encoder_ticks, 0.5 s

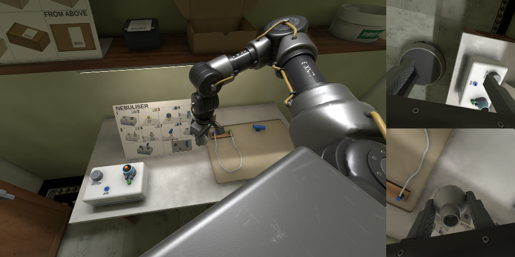R joints 100 40 -114 124 -71 -3 -30, 425 -271 220, -1 -1 -100, -37 93 0, 48. L joints 123 53 -123 128 -74 12 -134, 418 354 322, 0 0 -100, 91 -43 0, 110. Torso joints 857. Base. Head -31 50. Camera 116 -39 749, 55 -33 -77, -51 -86 0
3185,2507,747,3463,1236,2011,1707,48,3444,2651,653,3500,1209,2181,519,110,857,0,0,2048,1696,2618

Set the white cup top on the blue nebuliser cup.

3230,2245,747,3329,1289,2102,1360,40,3444,2650,653,3501,1209,2181,521,110,857,0,0,2048,1696,2618
